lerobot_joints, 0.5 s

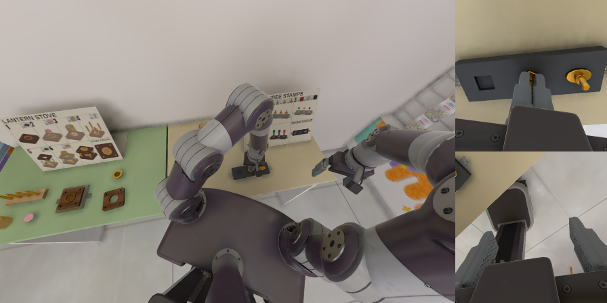R joints 16 -8 13 128 1 47 -16, 303 -256 276, 1 1 -100, 0 -100 -1, 94. L joints -31 36 24 107 0 12 44, 357 12 44, 1 0 -100, 23 -97 1, 6. Torso joints 783. Base. Camera 5 21 782, 47 17 -87, 33 -94 0
{"right_j1.pos": 15.8, "right_j2.pos": -8.1, "right_j3.pos": 13.2, "right_j4.pos": 127.6, "right_j5.pos": 0.6, "right_j6.pos": 46.7, "right_j7.pos": -16.2, "right_grip.pos": 100, "left_j1.pos": -30.7, "left_j2.pos": 36.3, "left_j3.pos": 23.5, "left_j4.pos": 107.4, "left_j5.pos": 0.0, "left_j6.pos": 12.3, "left_j7.pos": 44.1, "left_grip.pos": 7, "t1.pos": 782.5, "forward.pos": 0.0, "left.pos": 0.0, "turn_left.pos": 0.0}

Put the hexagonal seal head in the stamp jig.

{"right_j1.pos": 15.8, "right_j2.pos": -8.1, "right_j3.pos": 13.2, "right_j4.pos": 127.6, "right_j5.pos": 0.6, "right_j6.pos": 46.7, "right_j7.pos": -16.2, "right_grip.pos": 100, "left_j1.pos": -30.8, "left_j2.pos": 36.2, "left_j3.pos": 23.5, "left_j4.pos": 107.5, "left_j5.pos": -0.1, "left_j6.pos": 12.4, "left_j7.pos": 44.2, "left_grip.pos": 24, "t1.pos": 782.5, "forward.pos": 0.0, "left.pos": 0.0, "turn_left.pos": 0.0}
